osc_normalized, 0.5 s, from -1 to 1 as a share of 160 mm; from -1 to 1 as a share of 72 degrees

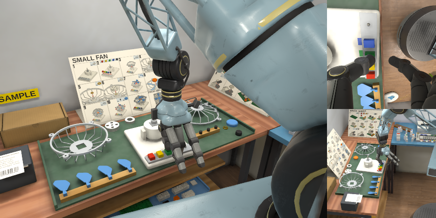R 574 -11 73, -7 -1 -100, -99 -12 7, 28, tips 0 -25 175, 30 124 157, 0 26 178, -30 124 157. Camera -49 235 566, 84 -29 -46, -32 -95 1

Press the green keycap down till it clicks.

[-0.004, 0.002, -0.047, 0.002, 0.003, 0.000, 0.58, 0.000, -0.014, 0.004, 0.000, 0.000, 0.000, 0.000, 0.000, 0.000, 0.000, 0.006, 0.000]
